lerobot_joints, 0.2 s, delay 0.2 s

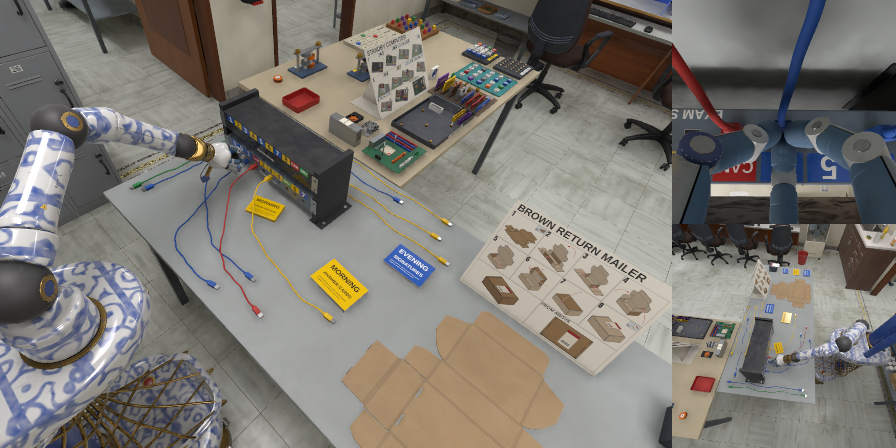R joints -52 67 -34 79 -65 2 50, 712 290 86, 74 2 -67, 31 88 36, 1, tips 0 -11 147, 9 4 145, -4 2 146. Torso joints 588. Base. Camera 188 -579 944, 51 39 -77, 69 -72 8
{"j1.pos": -52.0, "j2.pos": 66.6, "j3.pos": -33.6, "j4.pos": 79.4, "j5.pos": -64.6, "j6.pos": 2.2, "j7.pos": 49.7, "grip.pos": 1, "thumb_x.pos": 0.0, "thumb_y.pos": -11.1, "thumb_z.pos": 146.5, "index_x.pos": 9.1, "index_y.pos": 4.2, "index_z.pos": 145.3, "middle_x.pos": -4.2, "middle_y.pos": 2.3, "middle_z.pos": 145.9, "t1.pos": 588.2, "forward.pos": 0.0, "left.pos": 0.0, "turn_left.pos": 0.0}

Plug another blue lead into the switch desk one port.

{"j1.pos": -46.2, "j2.pos": 66.5, "j3.pos": -26.2, "j4.pos": 74.7, "j5.pos": -65.5, "j6.pos": 6.6, "j7.pos": 44.8, "grip.pos": 0, "thumb_x.pos": 0.0, "thumb_y.pos": -6.2, "thumb_z.pos": 144.3, "index_x.pos": 3.7, "index_y.pos": 2.1, "index_z.pos": 142.6, "middle_x.pos": 1.0, "middle_y.pos": -0.8, "middle_z.pos": 142.7, "t1.pos": 588.0, "forward.pos": -0.3, "left.pos": 0.0, "turn_left.pos": 0.0}
